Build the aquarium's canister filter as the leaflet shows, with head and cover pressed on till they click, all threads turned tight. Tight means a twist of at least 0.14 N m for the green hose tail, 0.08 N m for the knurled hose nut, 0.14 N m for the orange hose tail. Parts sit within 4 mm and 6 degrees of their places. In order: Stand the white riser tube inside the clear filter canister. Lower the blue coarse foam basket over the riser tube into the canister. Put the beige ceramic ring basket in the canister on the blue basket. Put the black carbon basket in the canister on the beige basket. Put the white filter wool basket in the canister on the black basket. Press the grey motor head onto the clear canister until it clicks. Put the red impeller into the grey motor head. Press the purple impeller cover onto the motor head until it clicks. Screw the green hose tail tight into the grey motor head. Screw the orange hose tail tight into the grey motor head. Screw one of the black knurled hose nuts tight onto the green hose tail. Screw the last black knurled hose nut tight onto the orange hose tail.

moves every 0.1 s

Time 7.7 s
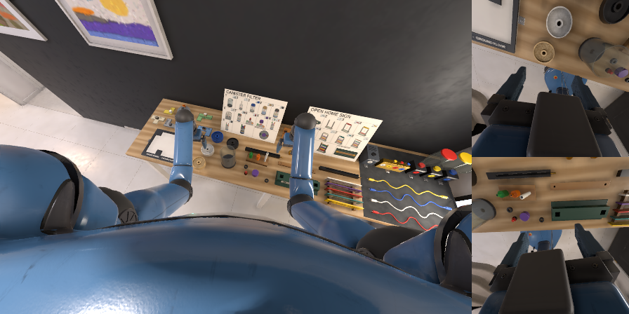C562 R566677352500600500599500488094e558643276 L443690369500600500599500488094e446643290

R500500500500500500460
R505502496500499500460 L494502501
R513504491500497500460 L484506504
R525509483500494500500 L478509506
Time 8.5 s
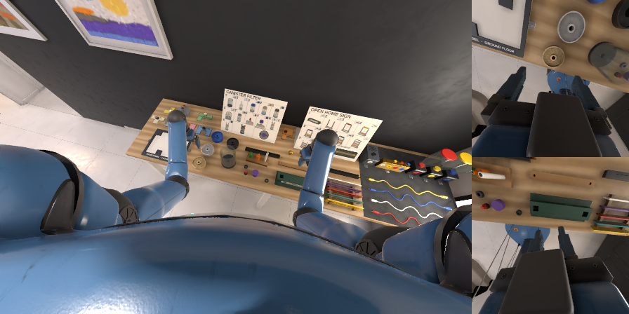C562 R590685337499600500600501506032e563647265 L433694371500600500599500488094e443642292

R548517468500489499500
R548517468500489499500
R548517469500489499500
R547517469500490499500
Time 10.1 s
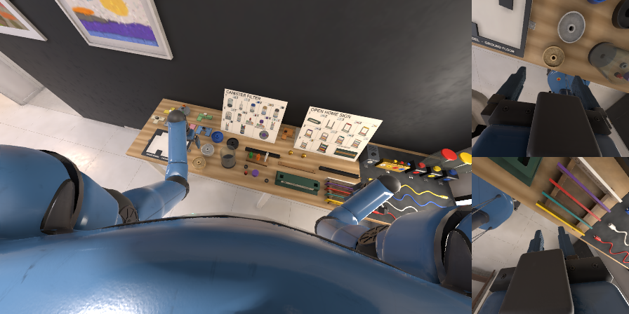C562 R647706299500600500588500548032e580645257 L433694371500600500599500488094e443642292

B501503501
B505509503
B510519507
B514529510
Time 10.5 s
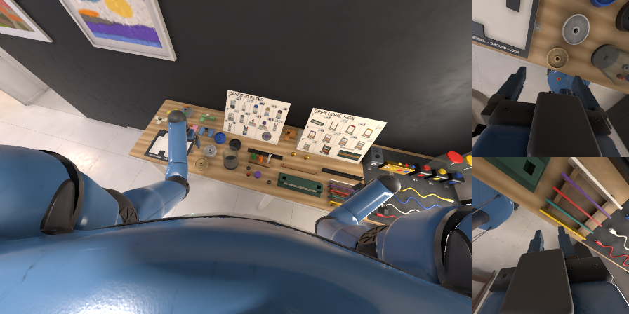C562 R646707300499600500588501548032e579645258 L432693372499600500599501488094e443642293

R496498502500500499500 B518537513
R495497502 B521544516
B524551518
B526555519
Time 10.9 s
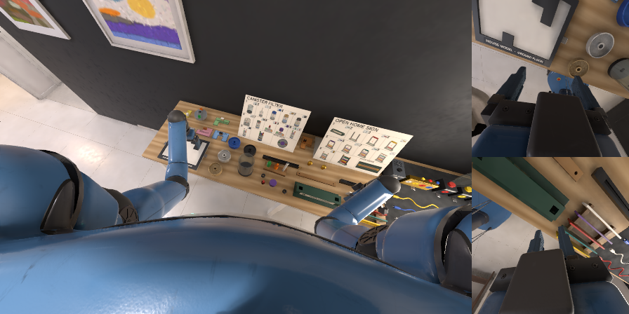C562 R647706299500600500588500548032e579645257 L433694371500600500599500488094e443642292

B528558520
B528559521
B528560521
B528558521
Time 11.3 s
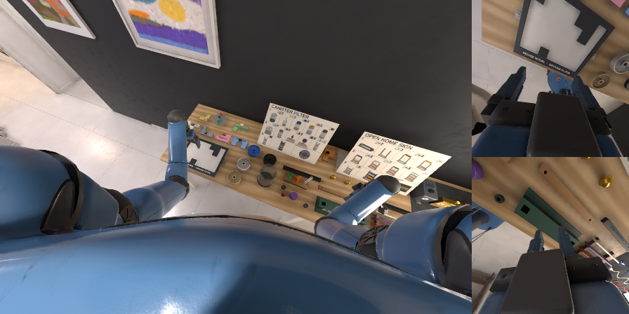C562 R647706299500600500588500548032e583645254 L433694371500600500599500488094e447642290

B527556520
B524551518
B521545516
B518538514
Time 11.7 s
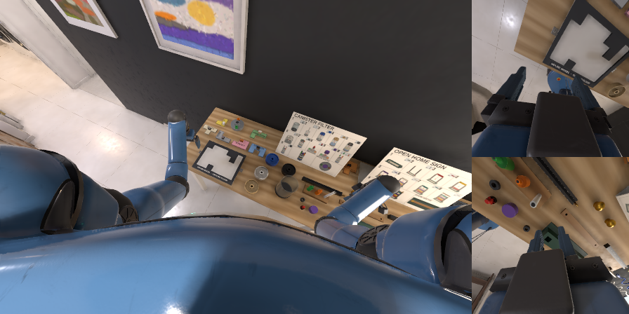C562 R648706299500600500588500548032e583645254 L434694371500600500599500488094e447642291

B515530511
B511521508
B506512504
hold
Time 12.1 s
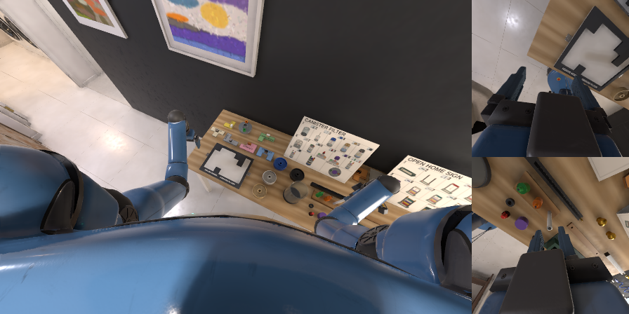C562 R648706299500600500588500548032e581645256 L434694371500600500599500488094e444642292

hold
hold
hold
hold
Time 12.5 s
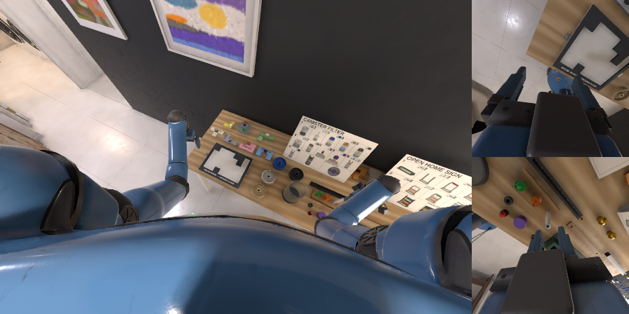C562 R647707300500600500588500548032e578645258 L433694372500600500599500488094e442642293

hold
hold
hold
hold
